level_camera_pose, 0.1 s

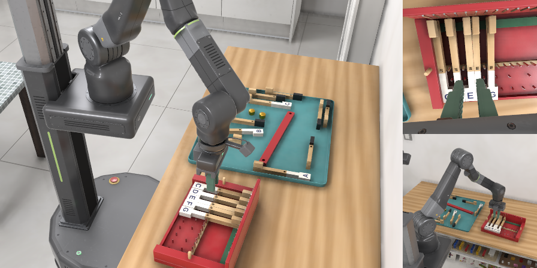R 23 850 848, 0 100 0, -33 0 -95, 17. Base. Camera 965, 0 63 78, 100 1 0
R506713462500600500467500405017 B500500500

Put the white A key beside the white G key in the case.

R515711472500600500469500405017
